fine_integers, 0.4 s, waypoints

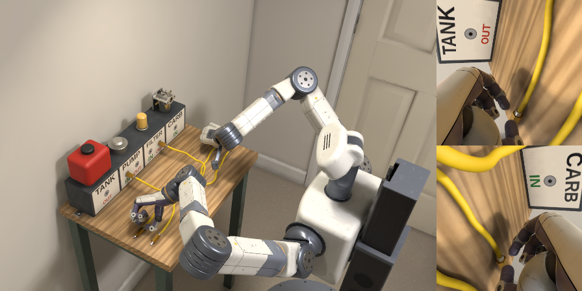R 536 -99 17, 2 -66 -75, 99 9 -5, 5, tips 18 32 105, 18 61 106, 7 44 73, -10 40 65, -21 39 59. L 504 363 17, -7 65 -76, -100 -7 3, 6, tips 18 -32 106, 18 -62 107, 6 -44 73, -10 -40 66, -21 -39 59. Camera -158 1052 1173, 39 -65 -65, -83 -55 5
53569,-9886,1672,17076,19092,-6947,528,1773,3234,10505,1812,6142,10625,666,4382,7307,-988,4017,6546,-2131,3932,5885,50367,36307,1660,-18758,17708,7282,639,1788,-3169,10553,1821,-6230,10664,648,-4386,7345,-986,-4037,6554,-2122,-3919,5915

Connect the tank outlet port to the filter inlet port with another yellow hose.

53724,-9917,-221,17222,19076,-6892,0,1774,3472,10462,1869,5850,10619,666,4384,7350,-989,4064,6481,-2128,3918,5882,50474,36312,-137,-18723,17824,7185,0,1788,-3403,10518,1860,-5928,10588,600,-4387,7282,-988,-4087,6555,-2109,-3966,5921
